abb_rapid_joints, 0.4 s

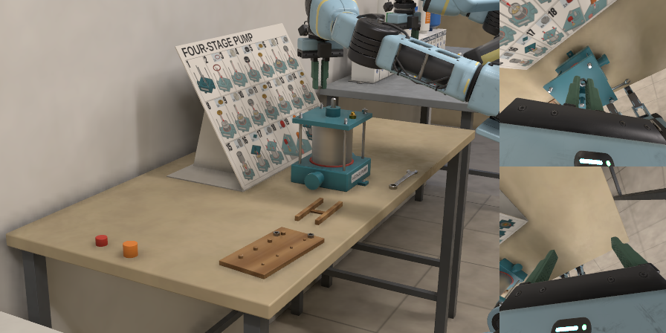R joints 139 56 -93 69 -84 108 -147, 554 -476 261, -1 0 -100, -35 -94 0, 101. L joints 134 3 -91 51 -78 100 2, 608 34 241, -1 1 -100, -73 -68 0, 12. Torso joints 390. Base. Camera -204 1847 638, 47 -83 -30, -87 -49 0
T_ROB_R: MoveAbsJ [139.1,56.2,-93.2,68.7,-84.3,107.9,-146.7], vmax, fine, tool0;
T_ROB_R: g_MoveTo 101.5;
T_ROB_L: MoveAbsJ [133.7,3.3,-90.7,51.2,-77.7,100.4,1.7], vmax, fine, tool0;
T_ROB_L: g_MoveTo 11.9;
Set_torso [390.1];
Set_base [0.0,0.0,0.0];

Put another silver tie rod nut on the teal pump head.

T_ROB_R: MoveAbsJ [139.1,56.3,-93.2,68.7,-84.2,107.9,-146.7], vmax, fine, tool0;
T_ROB_L: MoveAbsJ [132.8,0.7,-91.0,49.7,-78.5,98.8,2.9], vmax, fine, tool0;
T_ROB_L: g_MoveTo 0.0;
